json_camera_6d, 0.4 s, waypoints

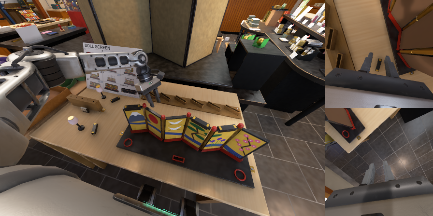R 510 59 273, 0 67 74, 65 -56 51, 24. L -36 -28 543, 29 81 51, -68 54 -49, 34. Base. Head 16 48. Camera 504, 0 -67 -74
{"right": {"position": [0.510, 0.059, 0.273], "rotation": [-0.760, -0.481, 0.437, 0.649, -0.563, 0.511], "gripper": 0.024}, "left": {"position": [-0.036, -0.028, 0.543], "rotation": [0.672, 0.206, -0.711, -0.683, 0.544, -0.488], "gripper": 0.034}, "base": [0.000, 0.000, 0.000], "head": [0.279, 0.837]}

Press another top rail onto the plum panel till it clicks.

{"right": {"position": [0.510, 0.059, 0.273], "rotation": [-0.760, -0.481, 0.437, 0.649, -0.563, 0.511], "gripper": 0.025}, "left": {"position": [-0.081, -0.005, 0.592], "rotation": [0.634, 0.218, -0.742, -0.720, 0.516, -0.464], "gripper": 0.034}, "base": [0.000, 0.000, 0.000], "head": [0.278, 0.837]}
